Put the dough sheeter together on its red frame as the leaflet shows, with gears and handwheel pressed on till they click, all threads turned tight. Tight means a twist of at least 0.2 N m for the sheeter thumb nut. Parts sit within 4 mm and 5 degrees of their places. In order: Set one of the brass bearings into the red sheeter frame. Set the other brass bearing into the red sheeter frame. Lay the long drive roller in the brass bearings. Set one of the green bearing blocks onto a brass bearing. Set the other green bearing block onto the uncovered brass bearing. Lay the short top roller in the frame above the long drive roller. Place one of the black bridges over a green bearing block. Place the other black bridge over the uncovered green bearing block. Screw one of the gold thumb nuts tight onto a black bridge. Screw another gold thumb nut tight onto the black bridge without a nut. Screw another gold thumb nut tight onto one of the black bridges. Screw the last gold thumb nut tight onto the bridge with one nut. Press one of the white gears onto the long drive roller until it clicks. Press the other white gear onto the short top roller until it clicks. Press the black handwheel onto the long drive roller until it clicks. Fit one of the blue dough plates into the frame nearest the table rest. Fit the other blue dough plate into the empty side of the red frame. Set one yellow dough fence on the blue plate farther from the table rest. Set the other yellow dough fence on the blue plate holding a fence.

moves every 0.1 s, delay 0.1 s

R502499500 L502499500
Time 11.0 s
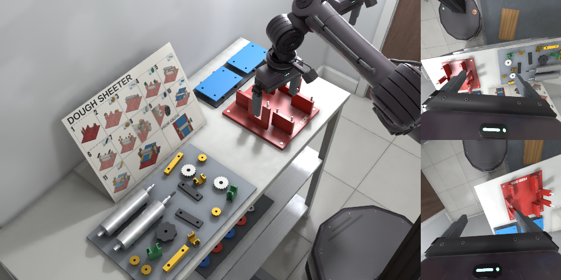C551 R592726543500600500420500441110e672634526 L535714455500600500420500441110e581646396

hold
L502500499501500500500
L501501498502500499500
L501502497503500499500
L501504497504501498500
L501506496505501497500
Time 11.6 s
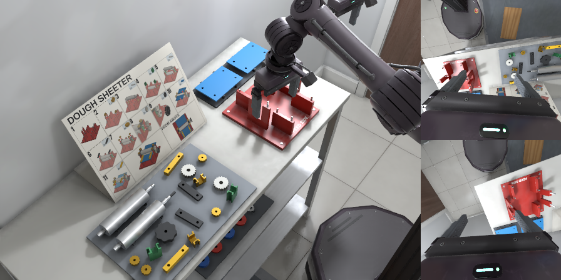C551 R592725543500600500420500441110e672634526 L535715454502600504419504441110e581649393

L501507497506502497500
L502508498507502497500e493518486
L503510499508503496500e491522484
L503512500509504496500e490524484
L504514502510505496500e490526485
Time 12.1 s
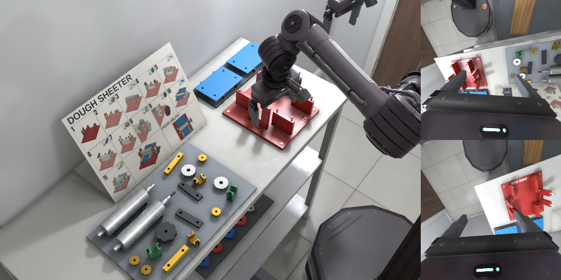C551 R592725543500600500420500441110e672634526 L535721454510598518417518447110e578659385

L505515506510506495500e488528487
L507516510511507494500e486531489
L508516513512509495500e485533491
L510516517512510496500e483535494
L513516521512512496500e481534498
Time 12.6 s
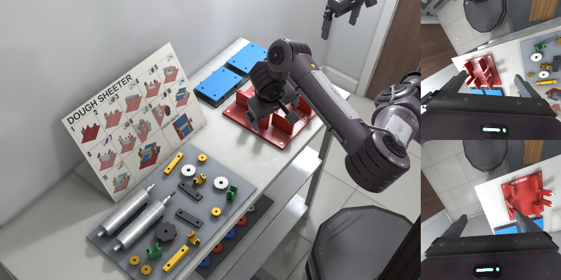C551 R592726543500600500420500441110e672634526 L538730460523590536413536466110e571677378

L515515525512514496500e479533502
L517513528512515497500e478532507
L519511531511516498500e476531511
L521509533511518499500e474529517
L523506534510519500500e473524519
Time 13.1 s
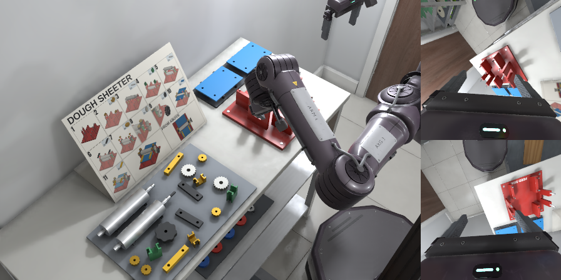C551 R592726543500600500420500441110e672634526 L547737476541579545411545502110e559694382

L525504533509520502500e473519522
L526502532509521503500e474514526
L526500530508521504500e475508529
L526500527507521506500
L525500524506521508500
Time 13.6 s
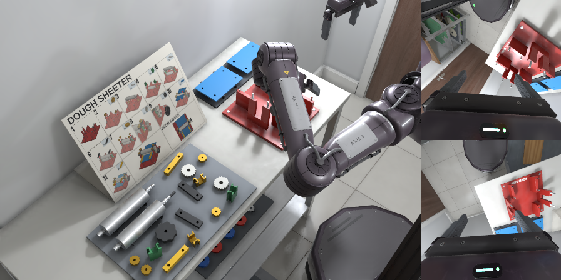C551 R592726544500600500420500441110e673634526 L560739493553576538417536543110e545700396

L523499521504521509500e481494533
L521499517503520510500e485484531
L517499514502519511500e488477528
R502500499 L514500510501518512500e491477528
L510500507501516513500e495476525
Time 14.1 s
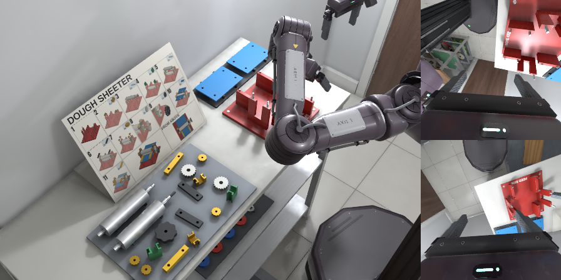C551 R592726543500600500420500441110e673634526 L569739502548585522434518573110e538692413

L506500504500515513500e498473522
L501500502499514513500e501471520
L497500501498512513500e504469518
L495499499498510513500e506471515
L493498498498509513500e508472512
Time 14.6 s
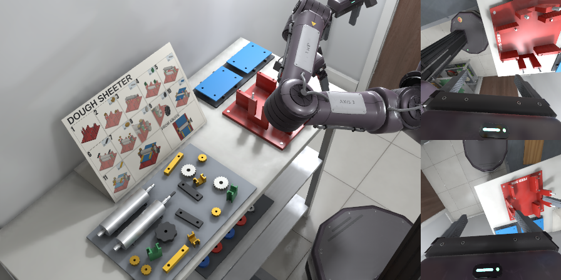C551 R592726543500600500420500441110e672634526 L569740504530595510452506587110e539677422

L490497496498508512500e510473511
L489496496498506511500e510475508
L489496496498505511500e511477506
L489496495498504510500e511479505
L489495495498503508500e510483504
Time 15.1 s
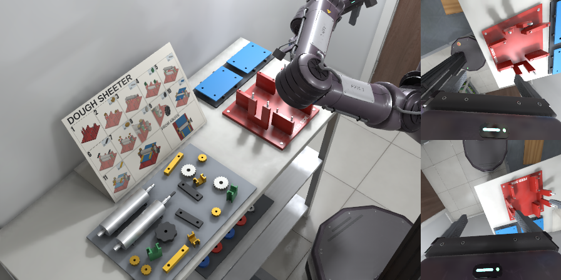C551 R592726543500600500420500441110e672634526 L562738502511599503462501592110e544664425

L491495495498502507500e509485504
L492495495498502506500e508487503
L494496496498502505500e507490503
L496497498499501504500e505493503
L499498499
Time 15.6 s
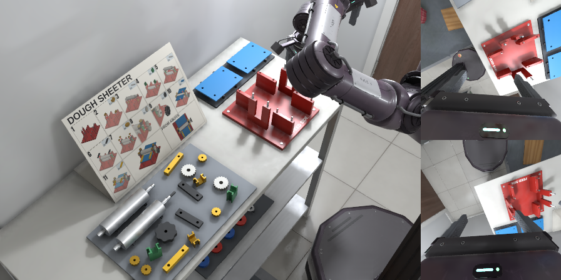C551 R592726543500600500420500441110e672634526 L557736500501600500465500594110e548657426

hold
hold
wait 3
L503498499
hold
hold
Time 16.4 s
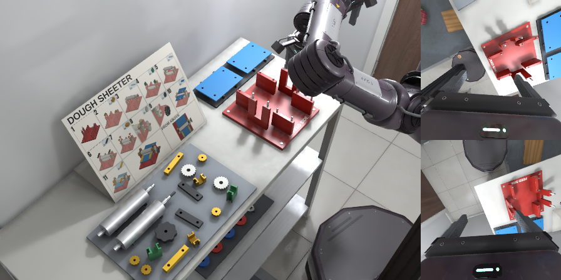C551 R592726543500600500420500441110e672634526 L557736499500600500465500594110e549657426

L502499500
hold
R501498500 L502498500
R501493500e498495501 L502494500e500493502
R502486500e498487501 L501486500e500485502
R502479499e498481501 L502479499e500480502
R502475499e499479500 L502474499e501478501
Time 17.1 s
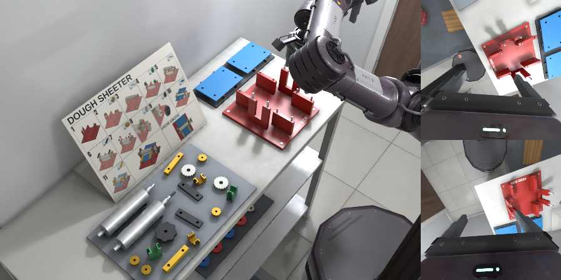C551 R592721544500600500420500441110e673629526 L557731500500600500465500594110e549652426

R502474499e499479499 L502473499e501477502
R502476500e498480499 L502475500e501478502
R502479500e498481500 L501479500e500479502
R501481500e497481501 L501481500e499480502
R501480500e497481502 L501480500e499480502
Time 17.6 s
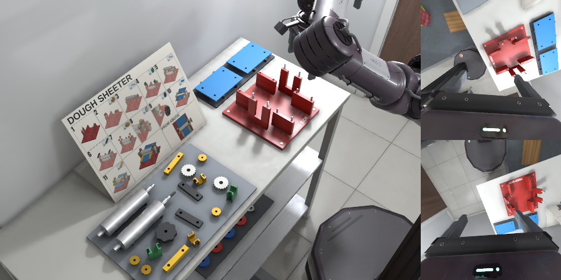C551 R592708543500600500420500441110e673617525 L557718499500600500465500594110e549640425

R502480500e497481501 L502479500e499480502
R502479500e498481501 L502479499e500479502
R502482499e497481502 L502482499e499480502
R502489499e496485503 L502489500e498484503
L502496500
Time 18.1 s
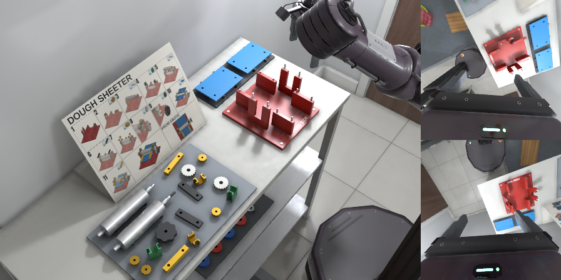C551 R592698543500600500420500441110e672607526 L558708499500600500465500594110e549629426

hold
hold
hold
hold
B501500503
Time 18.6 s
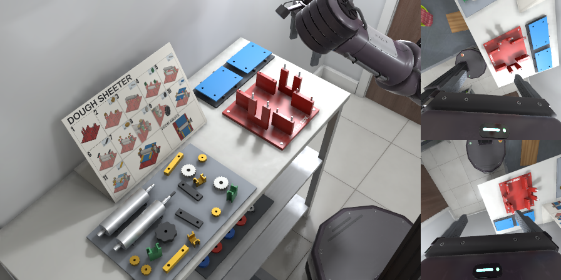C551 R592698543500600500420500441110e672607526 L557708499500600500465500594110e549629426

B504500515
R501499500 B508500533
B513501549
B515502557
B515502557
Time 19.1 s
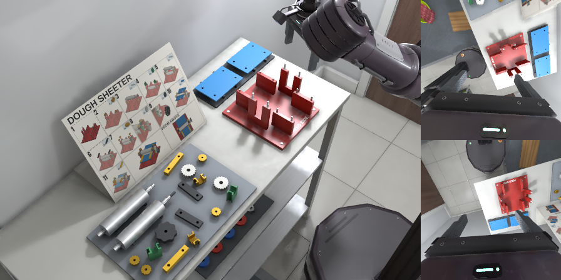C551 R581698538500600500427500432110e660607530 L551708491500600500454500589110e551629414

B513501549
B509500534
B504500515
hold
hold
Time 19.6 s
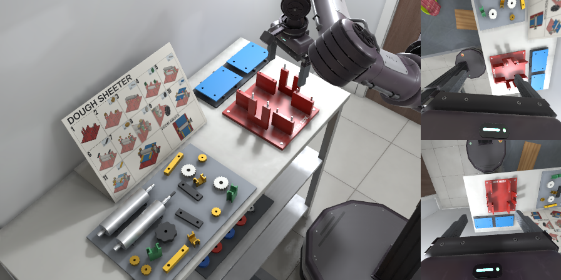C551 R567698530500600500436500423110e650606533 L544708479500600500443500582110e554629405

hold
hold
hold
hold
hold
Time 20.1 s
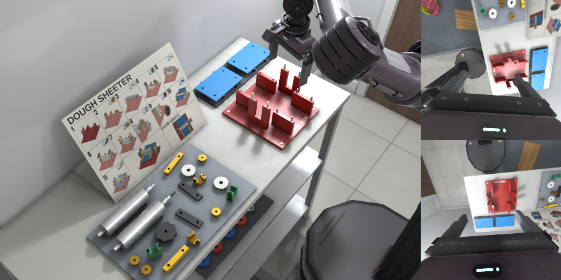C551 R567698530500600500436500423110e649607532 L544708479500600500443500582110e553629406

hold
hold
R505502503500502500500 L497501501500500500460
R508505505500505500500 L491503502500499500460
R513509510500515500500 L482508502500495500460
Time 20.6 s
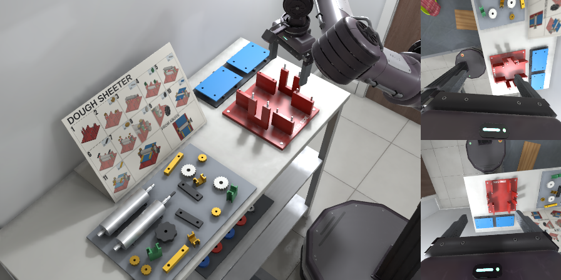C551 R569699531500600500434500425110e650606533 L543708480500600500443500582110e553629406

R519512514500526500500e506503523 L474512501500491500500
R523515516500534500500e507509538 L466517497500487500460
R526517518500539500500e506516548 L461521491500484501460
R527517519500541500500e507521549 L460525485500483501460
R527517518500540500500e509520541 L462526480500482501460
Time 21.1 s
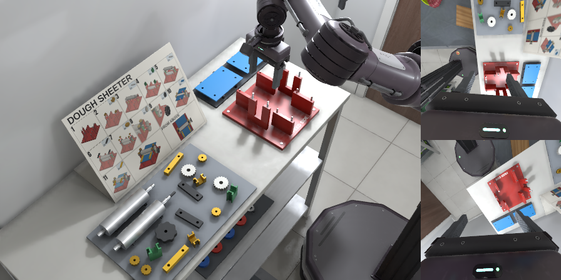C551 R579707540500600500404500473110e655612554 L525718477501600500427500568057e548635408

R527517517501540500500 L464527476500482501500
R527517517501540500500 L466527473500483501500
R527517518500541500500 L469527471500482501500
R527518519500541500500 L470527471500482501500
R527518519500540500500 L471528470500483500500e492528491
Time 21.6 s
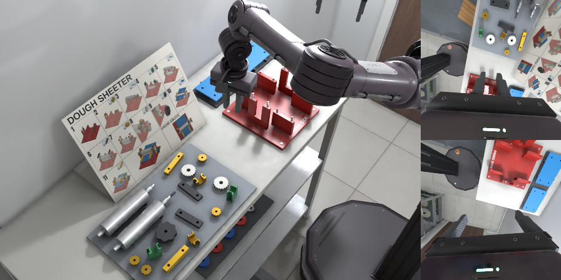C551 R593716549500600500412500548110e664621570 L505733463500600500408500539024e545646402

R526517519500540500500 L472528469500483500500e492532491
R526517519500541500500e517523523 L474529467500482501500e494532491
R527517518500541500500e519525523 L476529466500482501500e496527493
R527517519500540500500 L478528465499482501500e497523496
R527516519500540500500 L479528464499483501500e498520497
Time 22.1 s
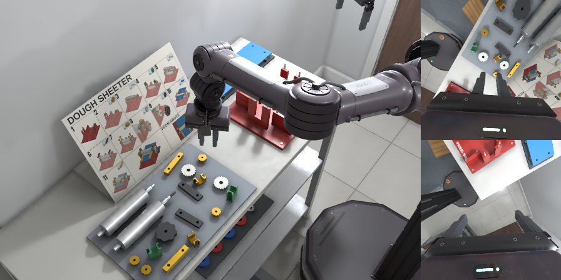C551 R606726560500600500471500596110e677632581 L490750445501600500400501507024e542662397

R527516519500540500500 L481529464500483501500e498519498
R526515518500538500500 L483529463500482501500e498518499
R522512515500532500500 L486530461500482500500e499516498
R518509512500524499500 L488530461500483501500e499516500
R512505508500515499500 L492530461500483501500
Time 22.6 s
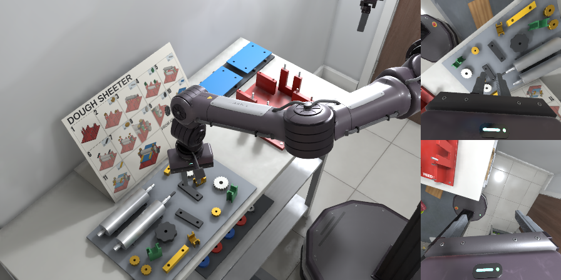C551 R619734569500600500538501593110e689641586 L480767424501600500404501473024e543672395

R507503505500507500500 L497530460500483500500
R504501502 L504528462500483500500
L510524465500485501500
R502499500501500500500 L513518473500489501500
L514512482500493501500
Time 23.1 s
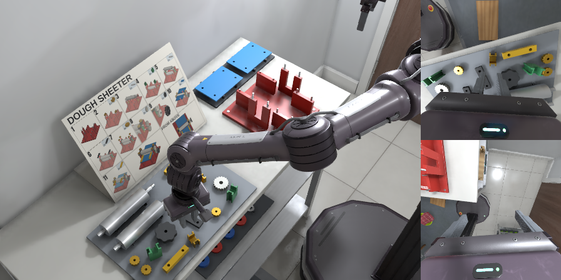C551 R621736571500600500547500588110e690642586 L481782404501600500416500445024e545677390

L509507491500496501500
L504504497
L502502501
hold
hold
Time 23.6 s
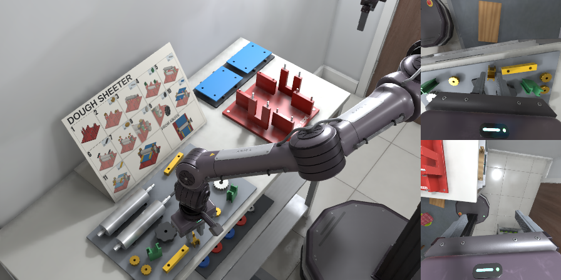C551 R621736571500600500547500588110e690642586 L483786400500600500419500441024e547677388

hold
hold
hold
hold
hold
hold
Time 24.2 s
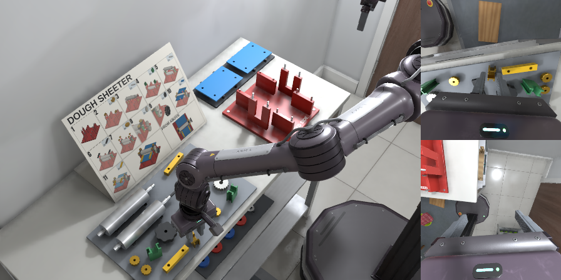C551 R621736571500600500547500588110e690642586 L484786400500600500419500441024e547677388

R503500500
L501498500
R503499500
hold
hold
hold
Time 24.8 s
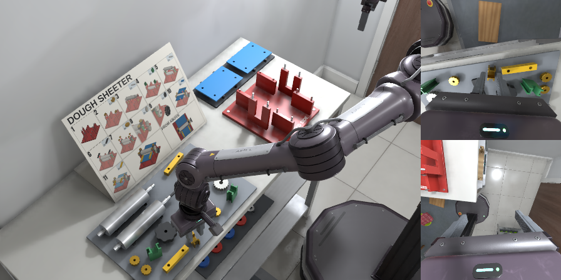C551 R622735571500600500547500588110e691642586 L483786400500600500419500441024e547677388

L500502501
L498507501
L499512501
L501514500
L502511500
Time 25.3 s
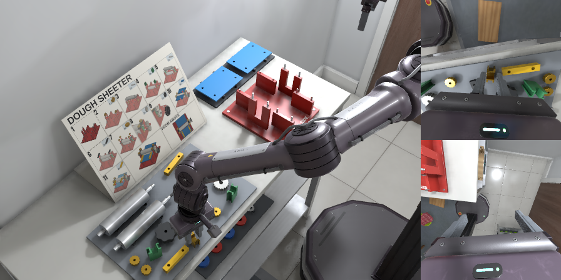C551 R622735571500600500547500588110e691642586 L482791401500600500419500441024e545679391

L501505499500500500500
L501501500
hold
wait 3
L502499500500500500476
L503499500
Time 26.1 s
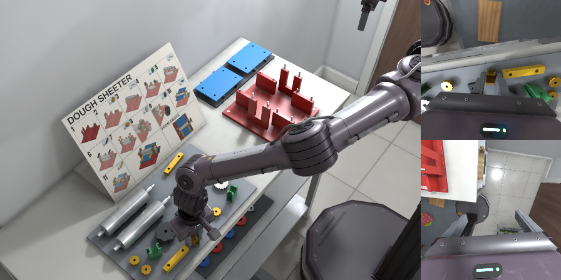C551 R622735571500600500547500588110e691642586 L482793401500600500419500441024e544680392

hold
hold
hold
hold
hold
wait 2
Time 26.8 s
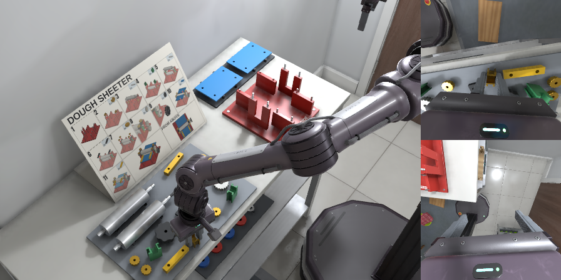C551 R622735571500600500547500588110e691642586 L483793401500600500419500441019e544680392

hold
L502494501
L504490504500501500500
L509485513500506500500
L514481523500511501500
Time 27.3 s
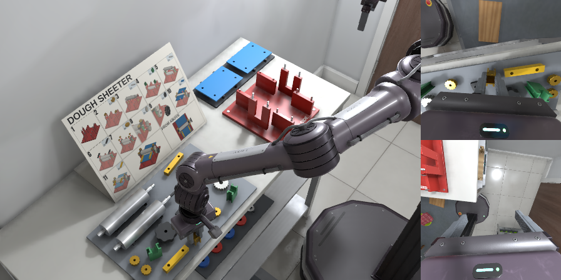C551 R622735571500600500547500588110e691642586 L484790403500600500417500445018e546678390

L520480533500517500500
L524480539500523500500
L525480542500525500500
L525481543500525500500
L525482543500526499500
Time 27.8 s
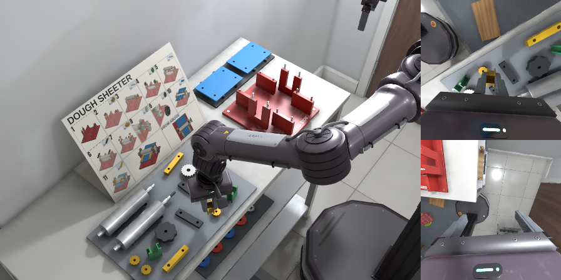C551 R622735571500600500547500588110e691642586 L496779424500600500402500482018e549676385

L526482543500526499500
L526483543500525500500
L525484543501525500500
L526484543501526500500
L526484543500525500500e487493520
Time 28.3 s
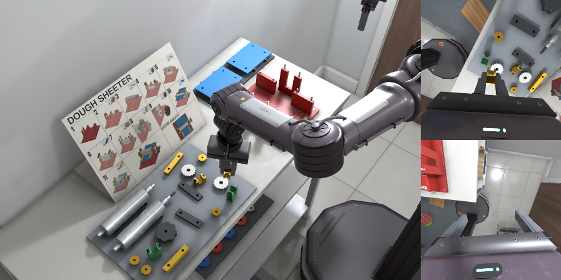C551 R622735571500600500547500588110e691642586 L509771448500600500405500532018e546674389

L526485543500525500500e485491526
L526485544500526500500
L526485543500525500500
L526486544500525499500
L526487543500525499500
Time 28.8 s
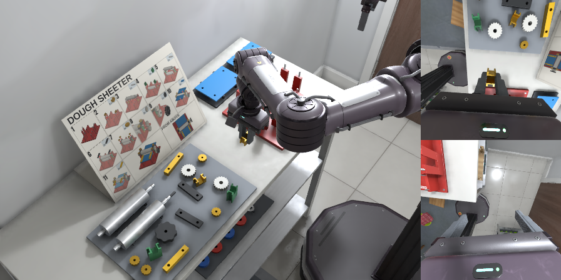C551 R622736571500600500547500588110e691642586 L523763472500600500431500572018e538670404

L526487544500525500500e488486542
L526488544500526500500e490480544
L526488544500526500500e493483546
L526489543501525500500e497488547
L526490544501525500500e499491545
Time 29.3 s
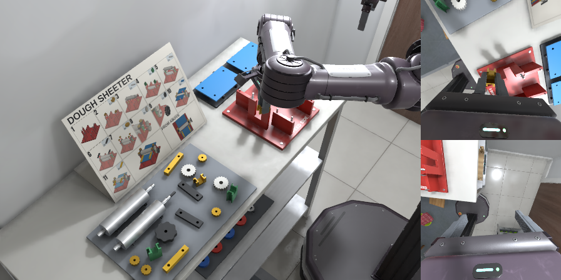C551 R622736572500600500547500588110e691642586 L536757497500600500473500596018e533662427

L526491544501525500500e504484550
L526493544500525500500e508483552
L526494544500526500500e511490551
L527496544500526500500e513496548
L526498544501525500500e516498547
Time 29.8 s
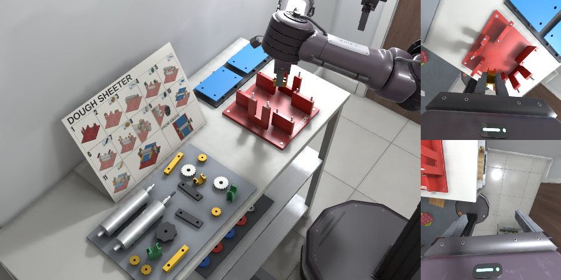C551 R622736572500600500547500588110e691642586 L550754521500600499522501598018e538656454

L525502543501525500500e519502547
L524509539501524500500e520505543
L521516534501523500500e519512538
L514520523501517500500e514516528
L508521512500511500500
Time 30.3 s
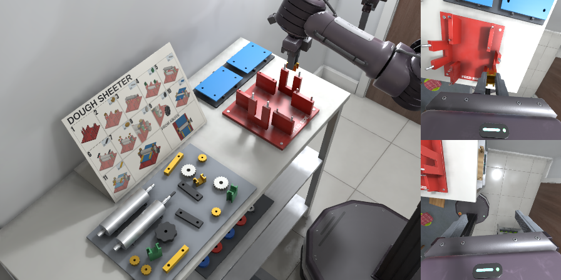C551 R622736572500600500547500588110e691642586 L562760542500600499560501580018e547660475

L502515503
L500508498501502500500
R500499498
L500500498
hold
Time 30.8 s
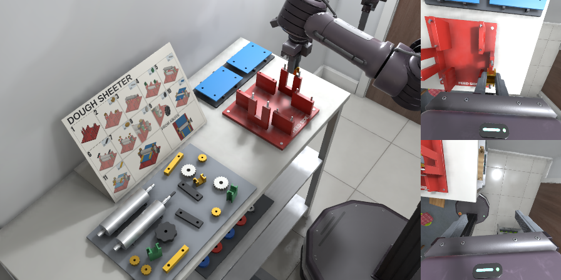C551 R622736572500600500547500588110e691642586 L562765543500600500564500577018e548662477

hold
hold
hold
L500499497
L499499497
L499499497
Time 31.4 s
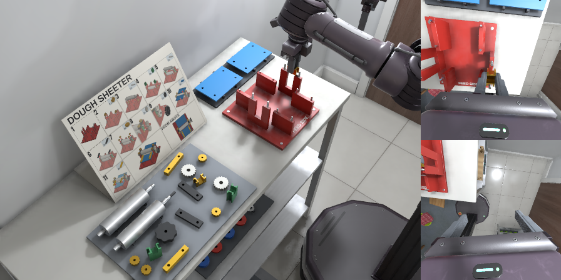C551 R622736572500600500547500588110e691642586 L562765543500600500564500577018e548662477

hold
hold
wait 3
L501503500
L501506501
L500505500
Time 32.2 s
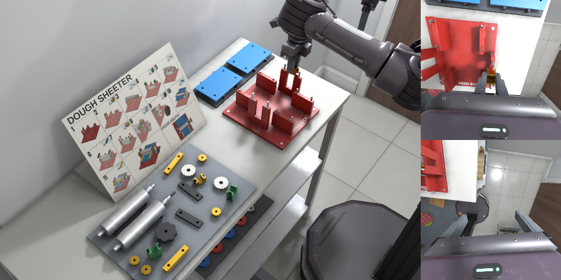C551 R622736572500600500547500588110e691642586 L562766543500600500564500577018e548663478

L500503499
L500503498
L501502498
L501501498
hold
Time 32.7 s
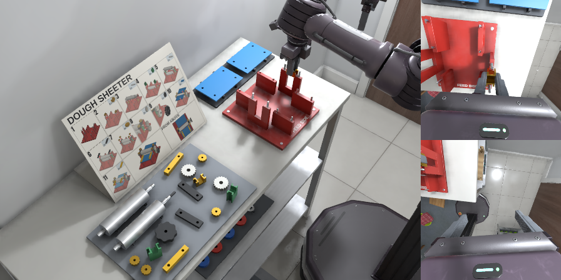C551 R622736572500600500547500588110e691642586 L562768543500600500564500577018e548664478

hold
hold
hold
L501504498
L501511498
L501521498
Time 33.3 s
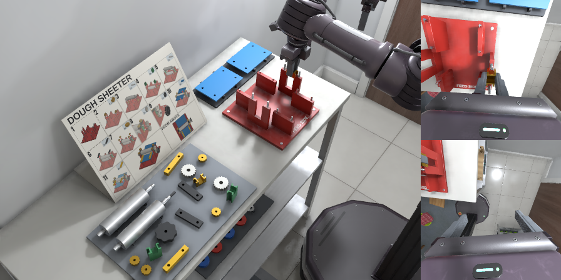C551 R622736572500600500547500588110e691642586 L562771543500600500564500577018e548666479

L501528498500500499500
L501528498
L501523498
L501515498
L501508498
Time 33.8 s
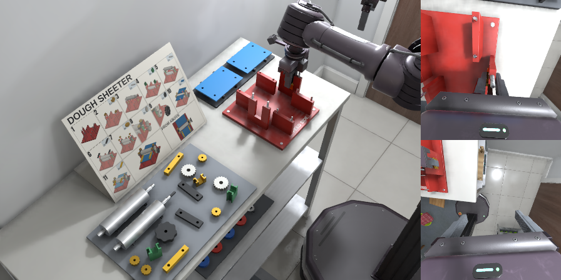C551 R622736572500600500547500588110e691642586 L562783543500600500564500577018e550674481

L501503498
hold
hold
L501502498500500500510
L501502498500500500508
